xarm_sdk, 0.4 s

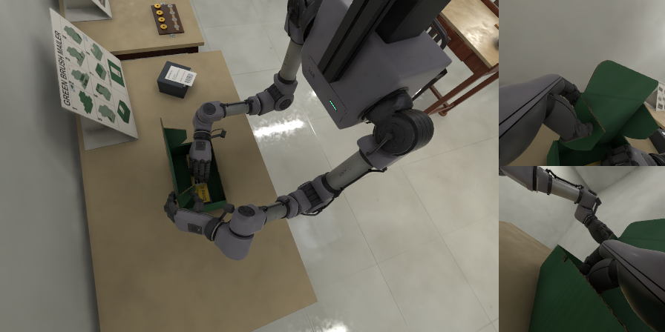R 450 5 836, 30 64 -71, 28 65 71, 0, tips 15 51 122, 21 57 127, 5 53 127, -11 51 122, -28 48 109. L 547 83 978, -10 -86 -49, -98 17 -11, 34, tips 14 -24 124, 23 -73 125, 5 -73 125, -13 -73 122, -34 -75 110. Base. Camera 571 309 1718, -31 -29 -91, -89 43 17
right.set_servo_cartesian([449.9, 5.4, 835.5, 134.9, 0.9, 155.7])
right.set_gripper_position(0)
right.move_thumb(15.3, 50.6, 121.7)
right.move_index(21.3, 57.4, 126.8)
right.move_middle(5.0, 53.1, 126.8)
right.move_ring(-11.1, 50.9, 121.5)
right.move_little(-28.4, 48.5, 109.1)
left.set_servo_cartesian([547.4, 82.8, 977.9, -167.9, -59.6, -110.3])
left.set_gripper_position(304)
left.move_thumb(14.5, -23.5, 123.8)
left.move_index(22.8, -73.1, 124.9)
left.move_middle(5.0, -72.7, 124.6)
left.move_ring(-13.1, -73.3, 121.7)
left.move_little(-33.8, -74.6, 109.7)
base.move(0.0, 0.0, 0.0)

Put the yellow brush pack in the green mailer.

right.set_servo_cartesian([444.6, 8.8, 824.1, 131.2, 0.0, 156.4])
right.set_gripper_position(2)
right.move_thumb(15.3, 49.2, 122.4)
right.move_index(20.2, 49.0, 123.9)
right.move_middle(5.0, 47.7, 124.1)
right.move_ring(-11.2, 50.8, 121.5)
right.move_little(-28.2, 48.5, 109.1)
left.set_servo_cartesian([542.4, 78.7, 977.5, -168.0, -59.7, -110.2])
left.set_gripper_position(0)
left.move_thumb(16.3, -37.8, 121.0)
left.move_index(21.4, -58.6, 122.5)
left.move_middle(5.0, -63.6, 123.5)
left.move_ring(-12.4, -64.8, 121.8)
left.move_little(-31.6, -65.2, 109.7)
base.move(0.0, -0.1, 0.0)
